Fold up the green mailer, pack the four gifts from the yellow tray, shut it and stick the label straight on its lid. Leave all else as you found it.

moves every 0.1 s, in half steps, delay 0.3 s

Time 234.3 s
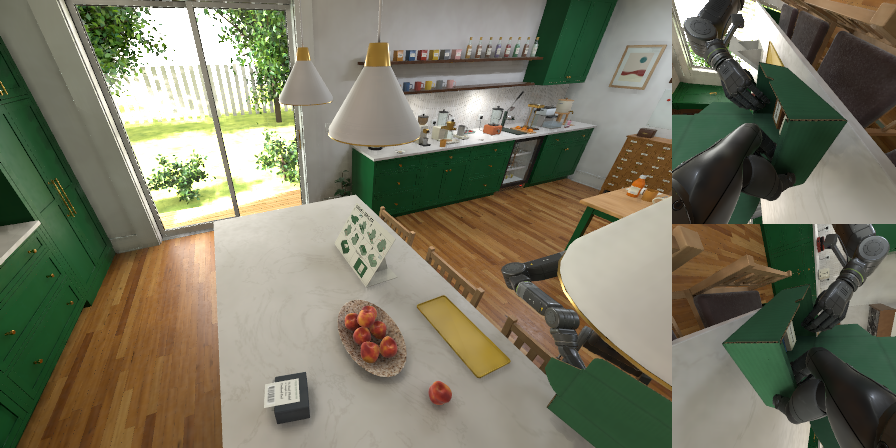C532 R674736366447577464556500417005t516537624i521556625m504556626r488556622l473552610e692716477 L705736321445576464555500417004t514466625i517447626m504446625r487447622l472451609e816716311

R505496495
hold
hold
hold
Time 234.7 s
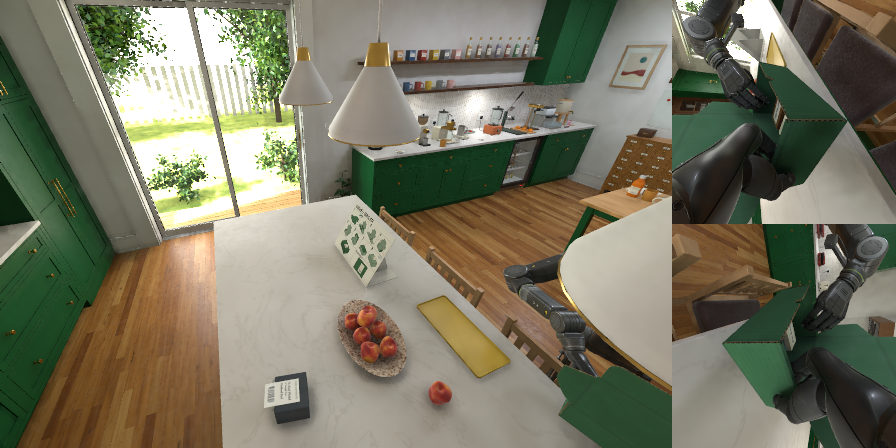C532 R677735361449577460562501422005t516537624i521556625m504556626r488556622l473552610e691715472 L711734319448576460561501421004t514466625i517447626m504446625r487447622l472451609e823716309

B499498500
Lt503477491i503518493m500503499r500504498 B495492500
B489484499
B483475499
B478467499
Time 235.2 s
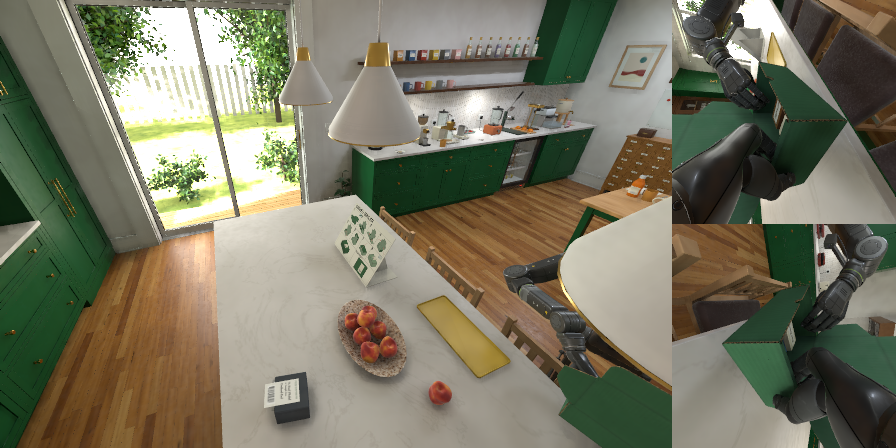C532 R678735361449577460562501422005t516537624i521556625m504556626r488556622l473552610e691715472 L711735319448576460562501421004t514466625i517447626m504446625r487447622l472451609e823716310

Rt501518493m500493497r500495497 B473459499
B469453498
B466449498
B463445498
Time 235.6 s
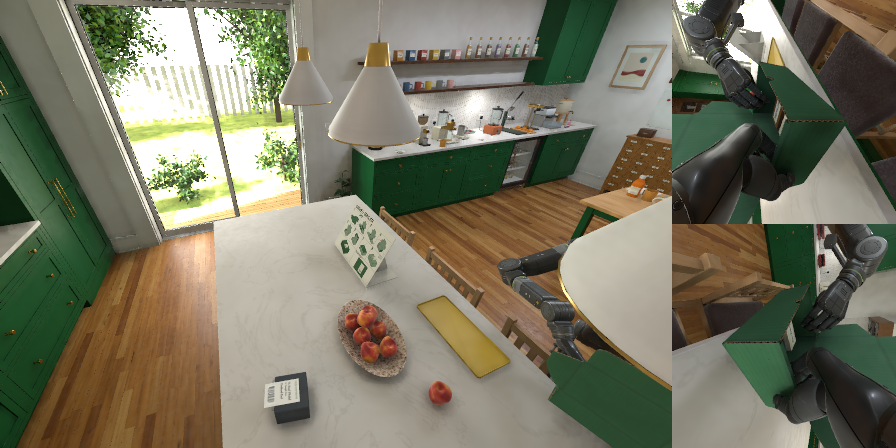C532 R677735373449577461562501422005t516537624i521556625m504556626r488556622l473552610e690715485 L710735330448576461561501421004t514466625i516447626m504446625r487446622l472451609e822716321

Rr501496498 B462443498
B461441498
B461441498
B462443498
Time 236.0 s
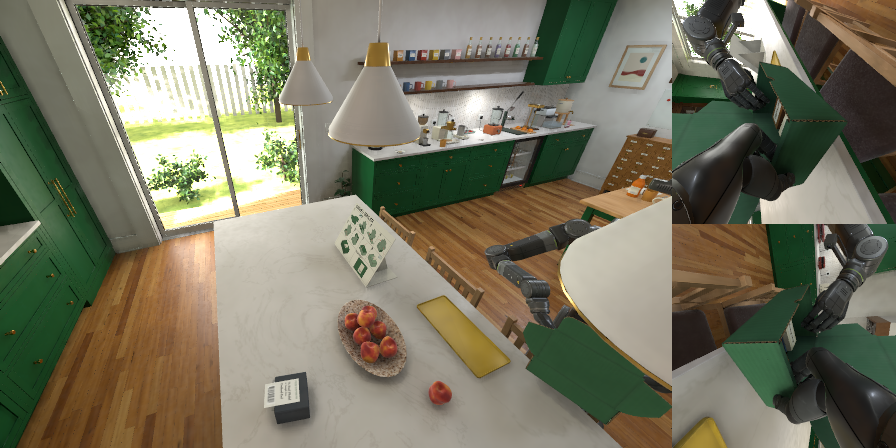C532 R674735402449577461562501421005t516537624i521556625m504556626r487556621l473552610e689715510 L707734360448576461561501421004t514466625i517447626m504446625r487447622l472451609e819716346

B464446498
B467450498
R501498498 B470456499
B475462499
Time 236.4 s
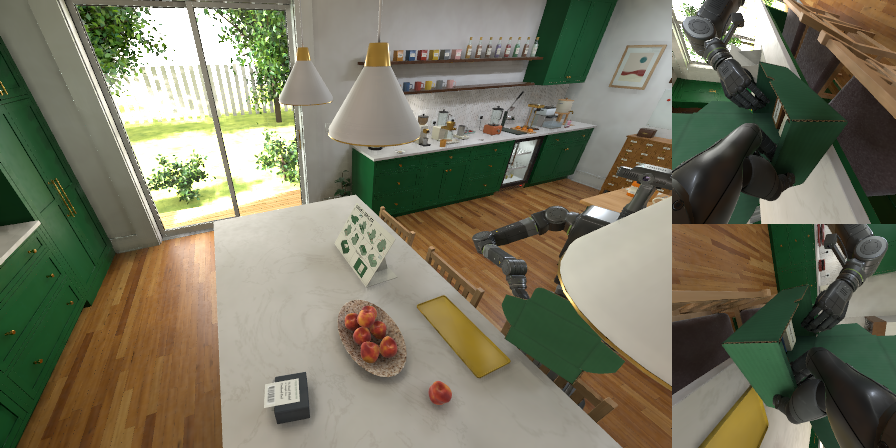C532 R671735433449577461561500421005t516537624i521556625m504556626r488556621l473552610e686715539 L704734390448576461560500420004t514466625i517447626m504446625r487447622l472451609e816716375

B480470499
B486478499
B491487499
hold
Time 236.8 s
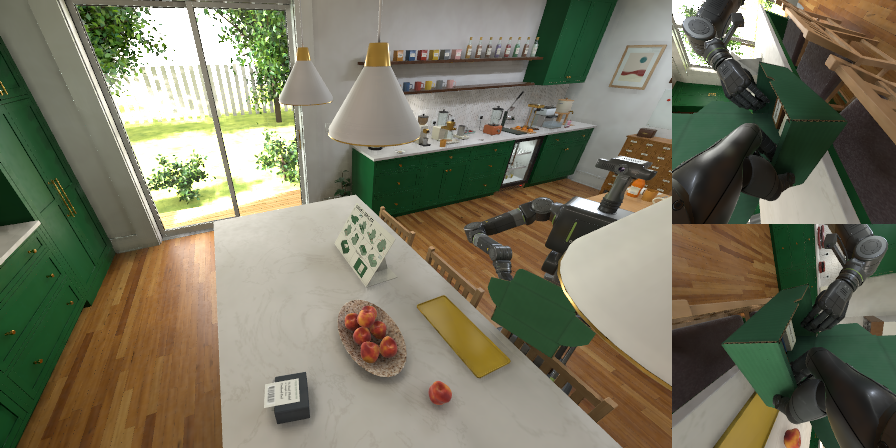C532 R669735453449577461561500421005t516537624i521556625m504556626r488556621l473552610e685715562 L702734410448576461560500420004t514466625i517447626m504446625r487447622l472451609e814716398

Rr500497499 B499498500
B499495500
B497490500
B496486500
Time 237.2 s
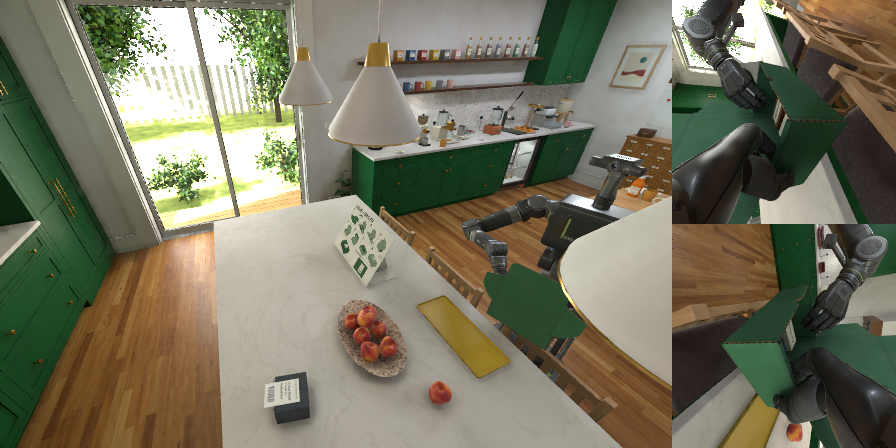C532 R668735460449577461561500420005t516537624i521556625m504556626r488556621l473552610e685715570 L701734417448576461560500420004t514466625i517447626m504446625r487447622l472451609e813716405

B495483500
B494479499
B493475499
B492472500
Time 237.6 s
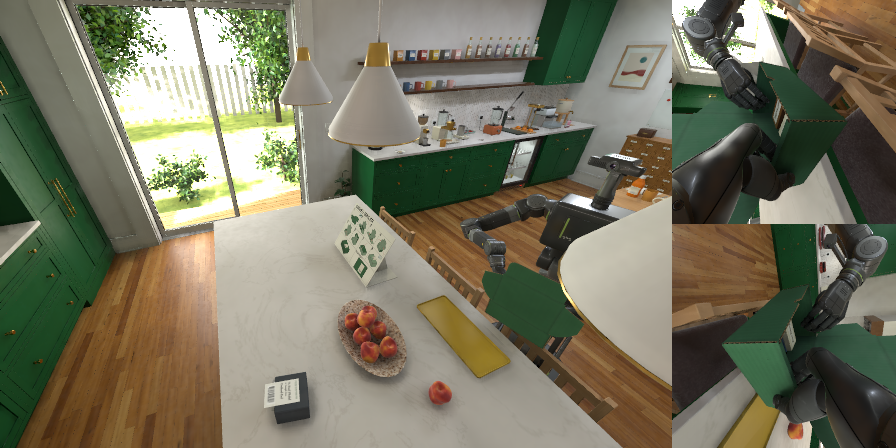C532 R667735464449577461561501420005t516537624i521556625m504556626r487557621l473552610e683715574 L700734421448576461560501420004t514466625i517447626m504446625r487447622l472451609e811716408

B491470500
B490466499
B489462499
B488459499
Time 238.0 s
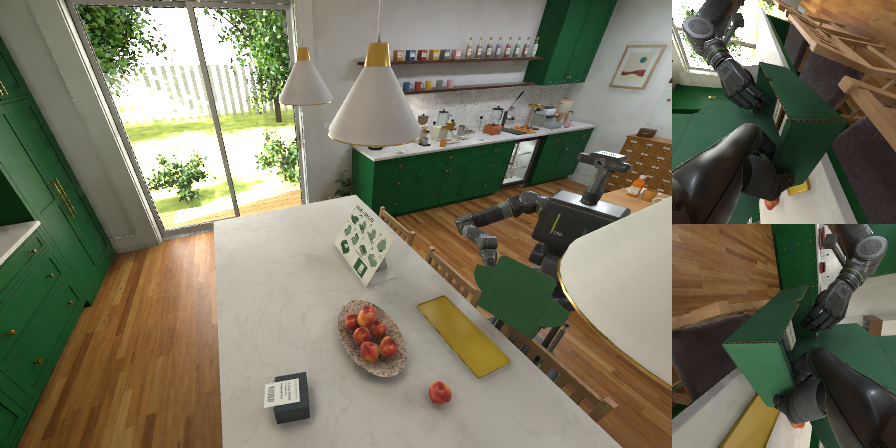C532 R662735474449577461560501420005t516537624i521556625m504556626r487557621l473552610e679715584 L696734431448576461560501420004t514466625i517447626m504446625r487447622l472451609e807716418

B487455499
B486453498
Ri499488495l501499499 B485450499
B484447499
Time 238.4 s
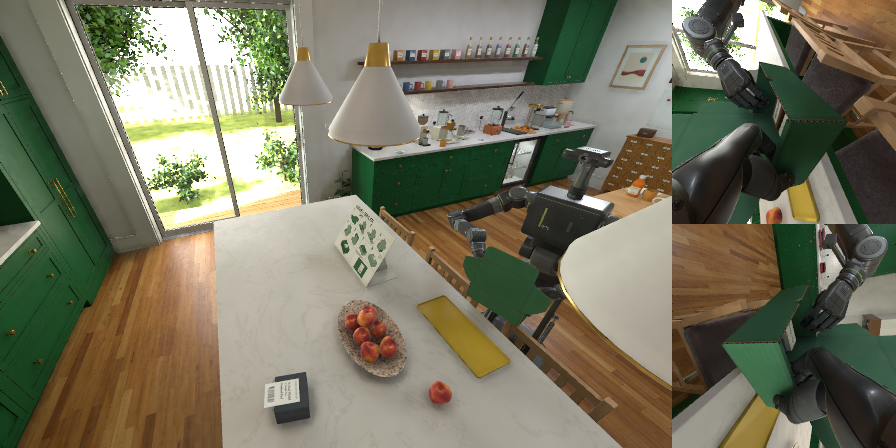C532 R656735490448577462560501420005t516537624i521556625m504556626r487557621l473552610e674715599 L689734447447576462560501420004t514466625i517447626m504446625r487447622l472451609e802716433

B484445499
B483443498
B483441498
B482439499
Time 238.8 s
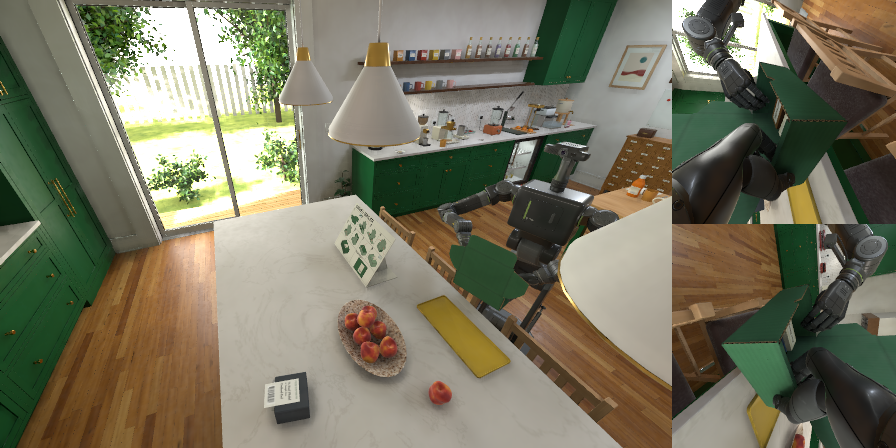C532 R648735511448577462560501420005t516537624i521556625m504556626r487557621l473551609e666715619 L681734468447576462559501420004t514466625i517447626m504446625r487447622l472451609e793716453

B481436499
B481435498
Rt501517494l499501500 B481433498
B480431498
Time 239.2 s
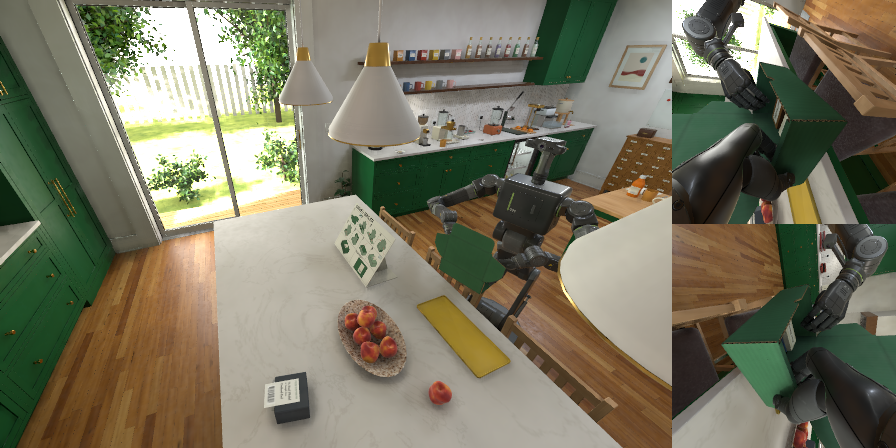C532 R639735536448577462560501420005t516537624i521556625m504556626r487557621l473551609e657715644 L671735493447576462559501419004t514466625i517447626m504446625r487447622l472451609e784716477

B480431499
B479430498
B479429498
B479428498
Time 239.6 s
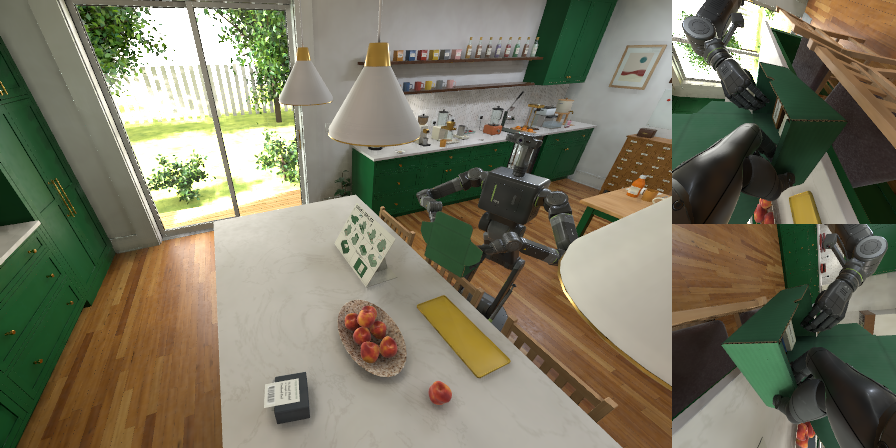C532 R628735565448577462559500419005t516536624i521556625m504556626r487557621l472552609e647715671 L660734521447576462559501419004t514466625i517447626m504446625r487447622l472451609e773716504

B479428499
B479428499
B479427498
B479427498
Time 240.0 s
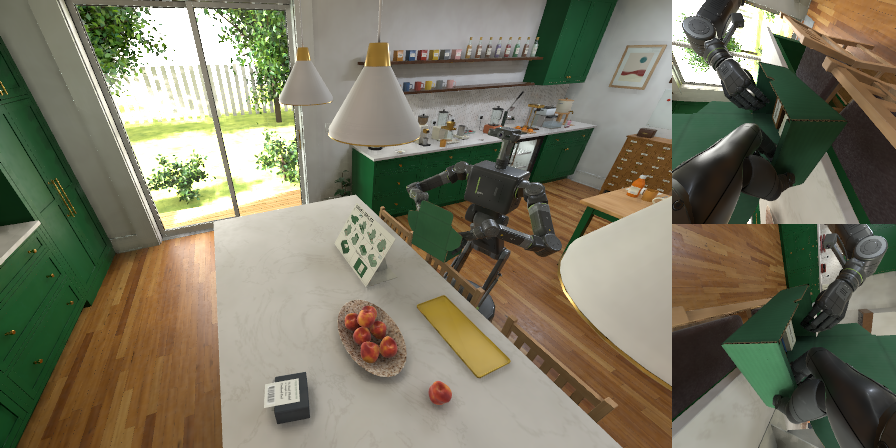C532 R617734595448577462559500419005t516536624i521556625m504556626r487557621l472552609e637715701 L649734551447576462558501419004t514466625i517447626m504446625r487447622l472451609e761716533

Lm500504498r501503499 B479428498
B478428498
B479429498
B480431499
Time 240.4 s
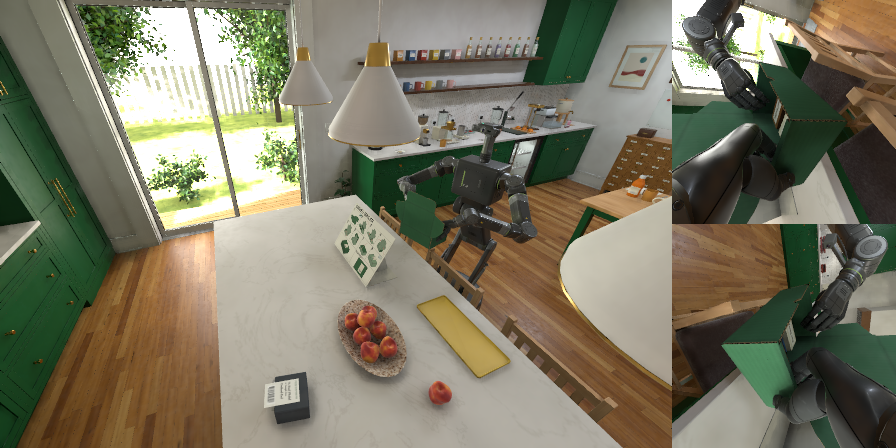C532 R606735625448577463558500419005t516536624i521556625m504556626r487557621l472552609e626715731 L637734581447576463558501418004t514466625i517447626m504446625r487447622l472451609e750716562

B480430499
B480433498
B481434498
B481436498
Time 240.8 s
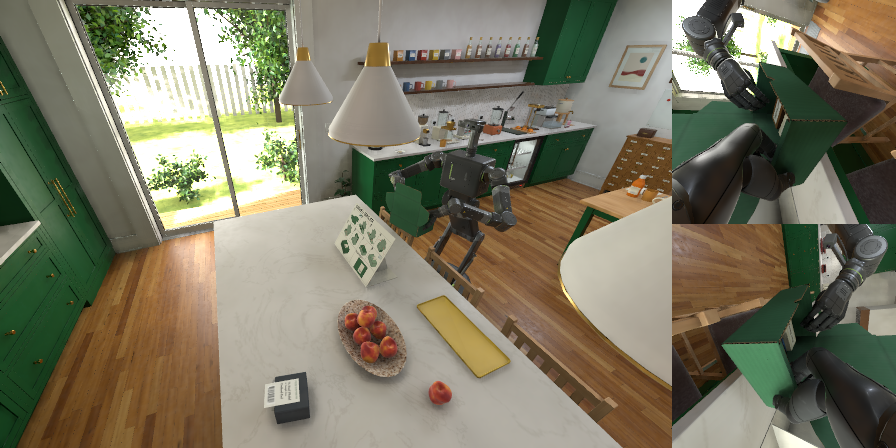C532 R595735654447577463558500419005t516536624i521556625m504556626r487557621l472552609e616715761 L627734611446576463557501418004t514466625i517447626m504446625r487446622l472451609e739716592

B482438499
B482439499
B483442499
B483444498
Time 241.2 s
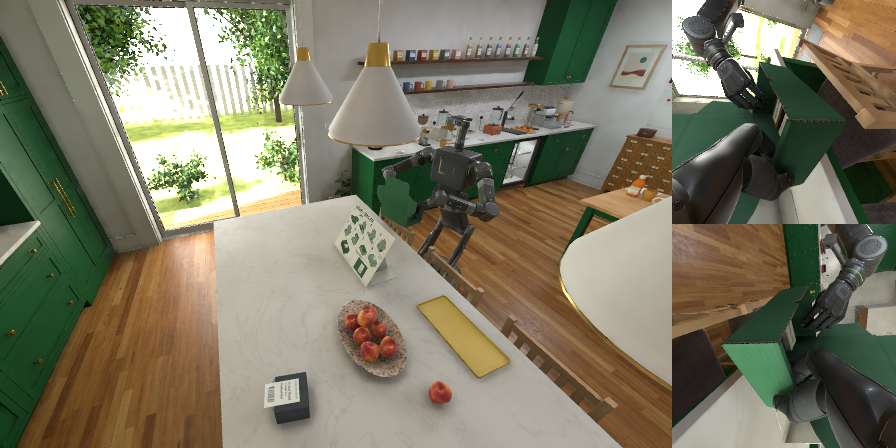C532 R585735682447577463557500418005t516536624i521556625m504556626r487557621l472552609e607715789 L616734638446576463557501418004t514466625i517447626m504446625r487446622l472451609e729716619

B484447498
B485450499
B486452499
B487454499
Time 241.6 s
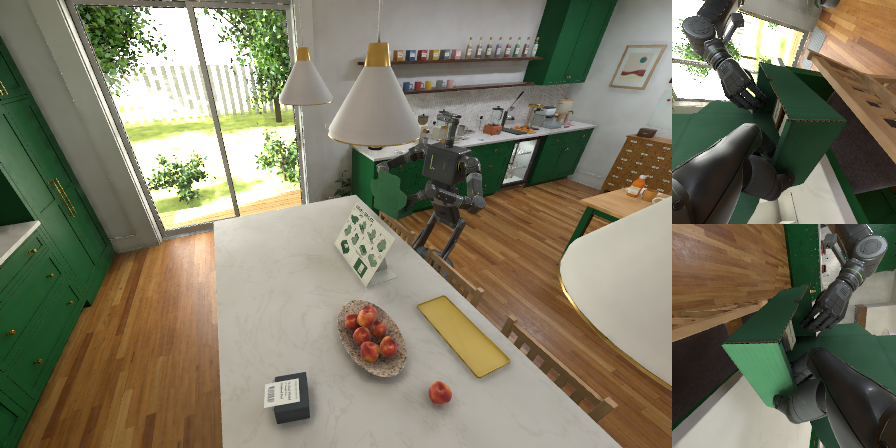C532 R577735707447577463557500418005t516536624i521556625m504556626r487557621l472552609e598715813 L608734662446576463557501418004t514466625i517447626m504446625r487446622l472451609e720716643

B488458499
B489461499
B490464499
B490467499
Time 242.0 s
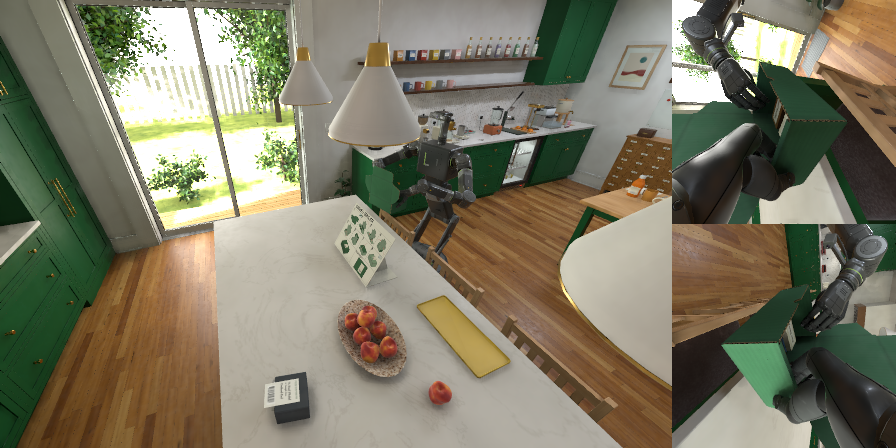C532 R570735726447577464557500418005t516536624i521556625m504556626r487557621l472552609e592715834 L601734682446576464556501417004t514466625i517447626m504446625r487446622l472451609e713716663

B491471500
B493475500
B494478499
B495481499
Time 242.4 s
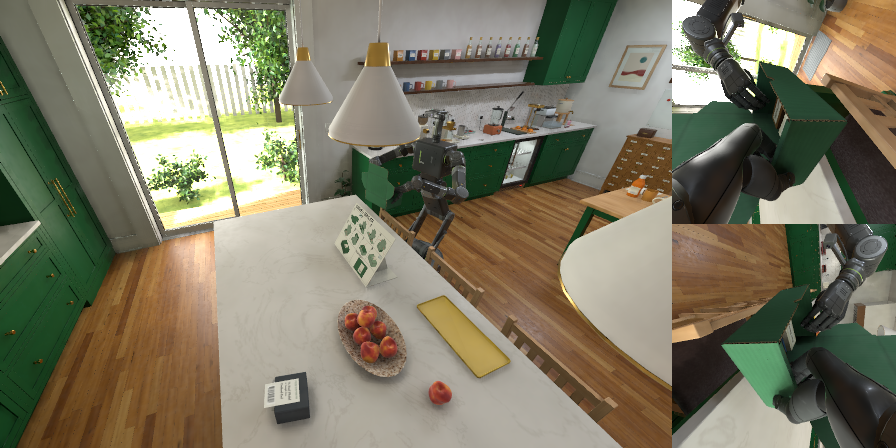C532 R564735741447577464557500418005t516536624i521556625m504556626r487557621l472552609e587715849 L595734697446576464556500417004t514466625i517447626m504446625r487446622l472451609e707716678

B496485500
B497489500
B497493500
hold
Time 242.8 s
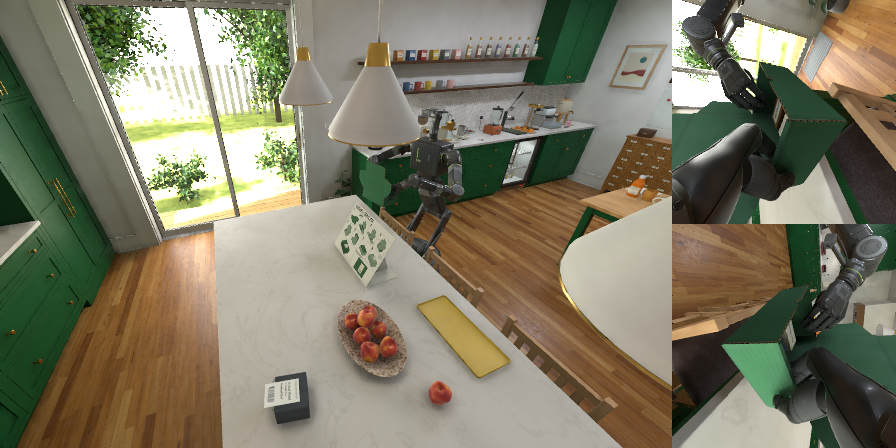C532 R561735750447577464557500418005t516536624i521556625m504556626r487557621l472552609e583715859 L592734706446576464556501417004t514466625i517447626m504446625r487446622l472451609e703716687

B499498501
B500495504
B499490508
B499485512
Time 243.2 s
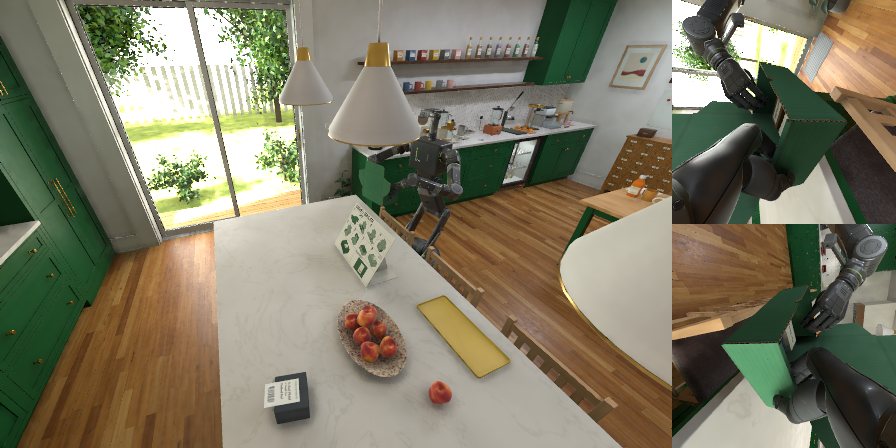C532 R561735753447577464557500418005t516536624i521556625m504556626r487557621l472552609e582715862 L592734708446576464556501417004t514466625i517447626m504446625r487446622l472451609e703716691

B498481516
B498476520
B497472524
B497467527
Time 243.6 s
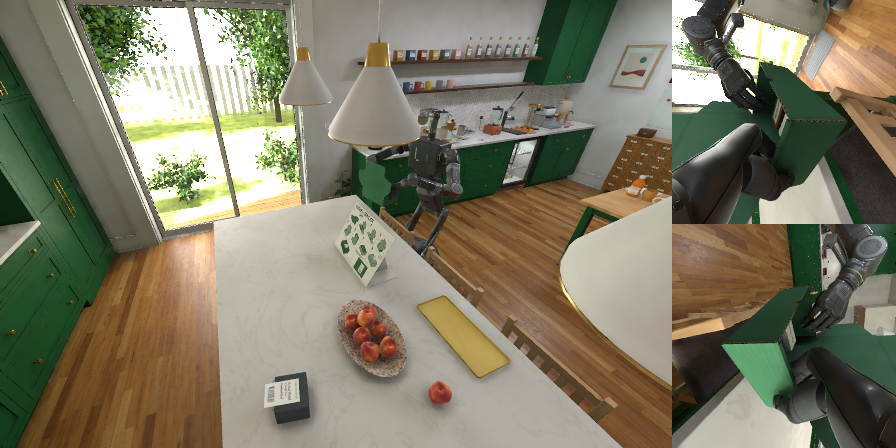C532 R560735753448577463559501419005t516536624i521556625m504556626r487557621l472552609e579715863 L592735709447576463558501419004t514466625i517447626m504446625r487446622l472451609e703716694

B496463530
B496459534
B496455538
B496452541
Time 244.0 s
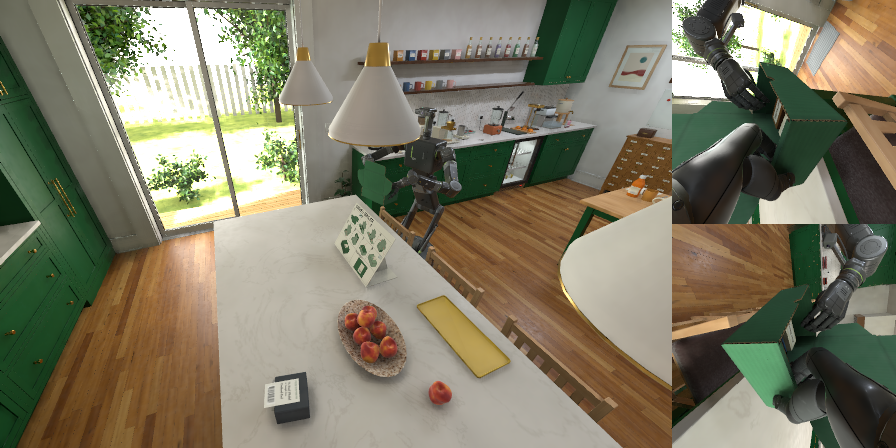C532 R558735754450577459564501423005t516536624i521556625m504556626r487557621l472552609e570715866 L594734713450576459564501423004t514466625i517447626m504446625r487446622l472451609e705716705

B496449543
B496445546
B496441549
B495439550
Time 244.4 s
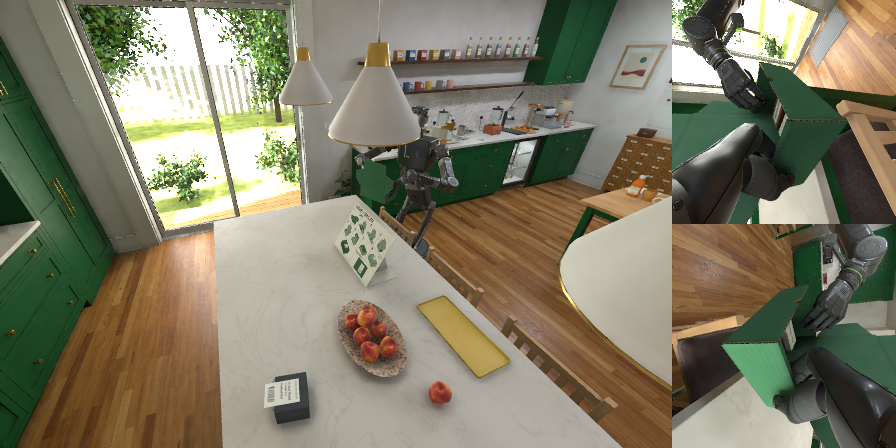C532 R555735757455577454572500431005t516536624i521556625m504556626r487557621l472552609e556715868 L595734720454576453572501431004t514466625i517447626m504446625r487446622l472451609e707716723

B495437552
B496435555
B496433556
B495430558
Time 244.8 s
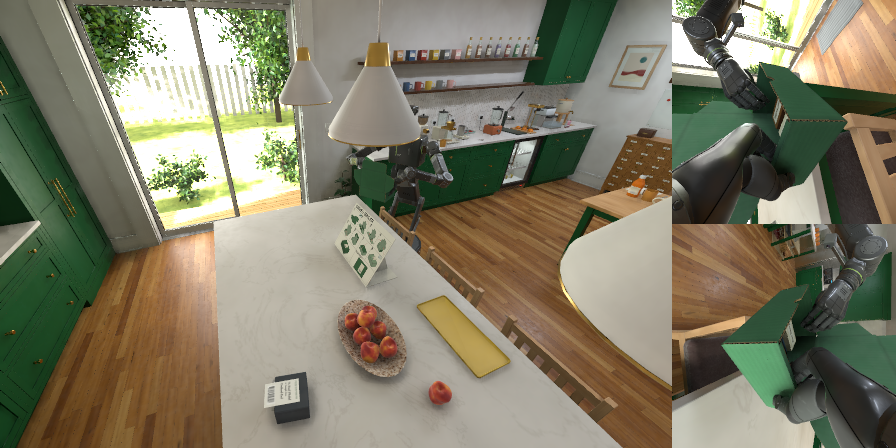C532 R551735759462577448582500442005t516536624i521556625m504556626r487557621l472552609e536715870 L595734728462576448581501442004t514466625i517447626m504446625r487446622l472451609e705716747

Lt502477491 B495430558
B496429559
B496429559
B495428560
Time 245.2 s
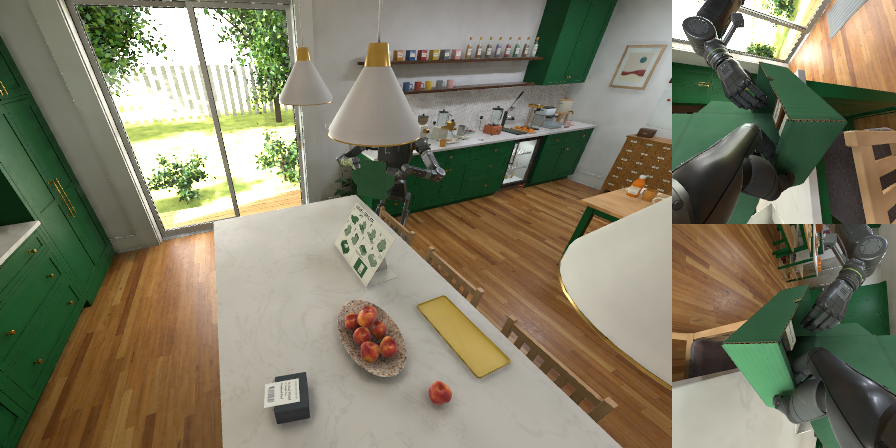C532 R546735761472577442590501456005t516536624i521556625m504556626r487557621l472552609e513715868 L594735738471576442590501456004t514466625i517447626m504446625r487446622l472451609e700716774

B495427561
B495428560
B495429559
B495431558
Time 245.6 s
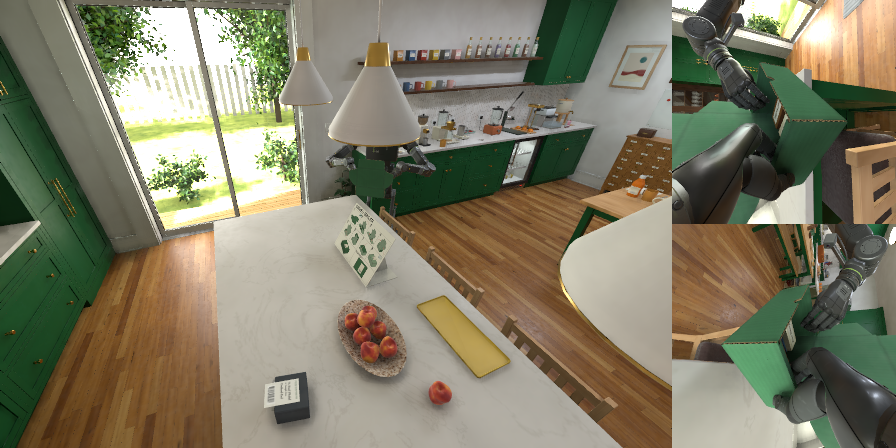C532 R540735762482577438596500473005t516536624i521556625m504556626r487557621l472552609e489715861 L592734747481576438596501472004t514466625i517447626m504446625r487446622l472451609e689716802

B496432557
B496432557
B496434555
B495437553
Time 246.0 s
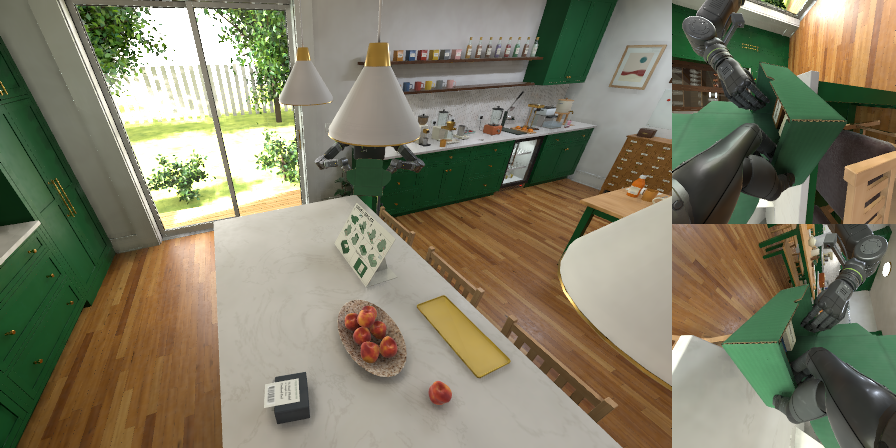C532 R533735762493577436599500489005t516536624i521556625m504556626r487557621l472552609e467715851 L587734757492576435599501489004t514466625i517447626m504446625r487446622l472451609e674716827

B495440550
B496441549
B496445545
B496448544
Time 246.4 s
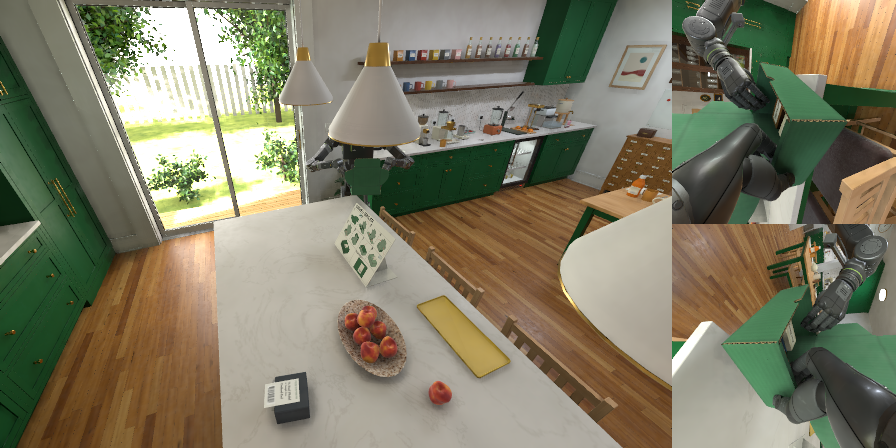C532 R528735761503577436600500505005t516536624i521556625m504556626r487557621l472552609e448715838 L582734764503576435600501505004t514466625i517447626m504446625r487446622l472451609e657716847

B496452541
B496455538
B496458534
B497463530
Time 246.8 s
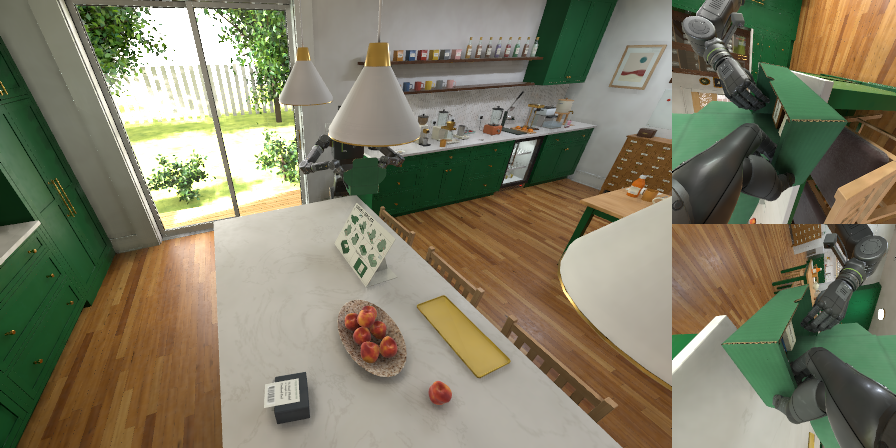C532 R524735759512577437598500518005t516536624i521556625m504556626r487557621l472552609e434715825 L577734770511576436598501518004t514466625i517447626m504446625r487446622l472451609e639716863

B497467527
B497472524
B497476520
B498481516
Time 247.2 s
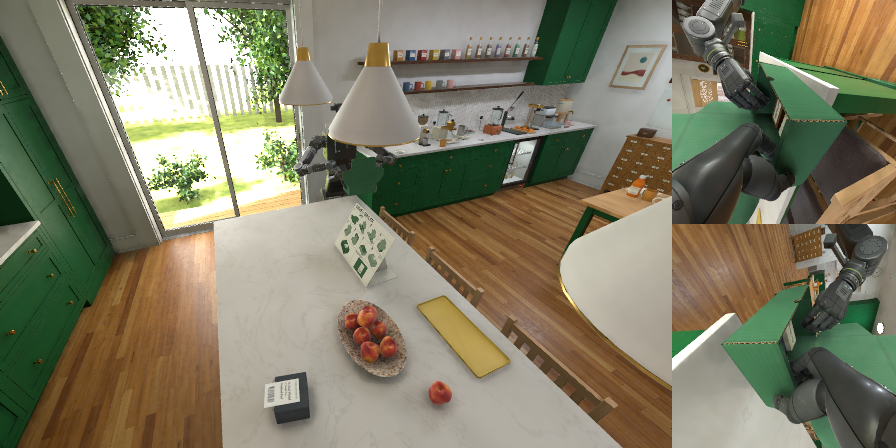C532 R520735758518577438596500528005t516536624i521556625m504556626r487557621l472552609e424715814 L572734773517576437596501527004t514466625i517447626m504446625r487446622l472451609e625716872

B499486512
B499491508
B499495504
B500497501
